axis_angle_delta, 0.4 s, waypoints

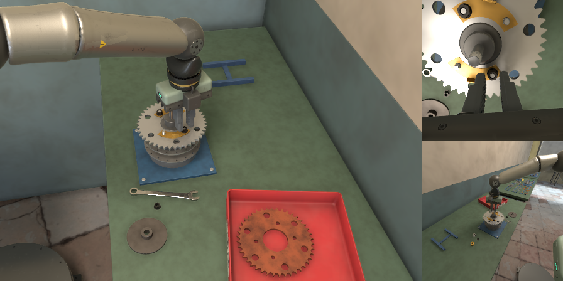R 601 -15 132, 0 0 -100, 95 31 0, 17. Camera 487 -669 777, 18 66 -73, 97 -22 4

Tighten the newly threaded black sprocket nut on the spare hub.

position: 0.0 0.0 -0.8; rotation: 0.00 0.00 1.00 34.9
